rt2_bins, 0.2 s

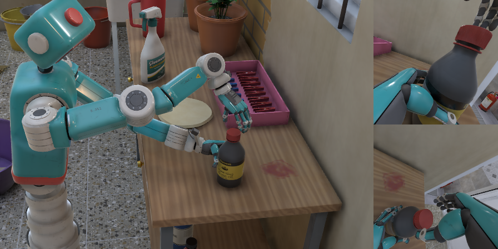R 517 -118 983, 0 0 -100, 73 -68 0, 52, tips 10 0 82, 14 62 83, 3 62 83, -8 62 80, -18 62 71. L 515 -119 865, 44 -87 -24, -90 -44 -5, 63, tips 11 22 72, 13 -66 83, 3 -62 83, -8 -61 80, -17 -59 72. Camera 221 -1114 1673, 14 82 -56, 99 -15 3

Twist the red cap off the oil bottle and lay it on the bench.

0 128 128 128 128 128 128 46 128 128 128 128 128 128 128 128 128 128 128 128 128 128 128 128 128 128 128 128 128 8 127 128 128 128 128 128 128 128 128 128 128 128 128 128 128
